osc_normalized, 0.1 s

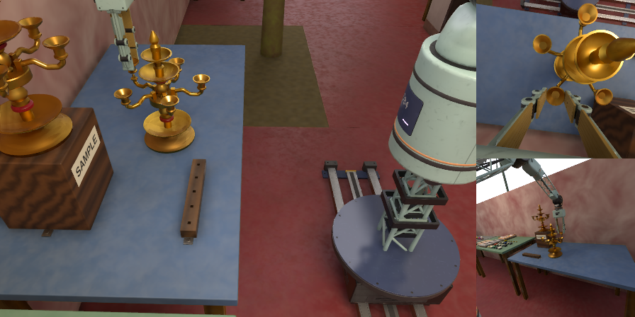R 970 -118 260, 0 0 -100, -1 100 0, 48. Base. Camera 595 912 784, 3 -74 -67, -100 -4 0

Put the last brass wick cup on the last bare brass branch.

[0.000, 0.000, -0.023, 0.000, 0.000, 0.000, 0.56, 0.000, 0.000, 0.000]
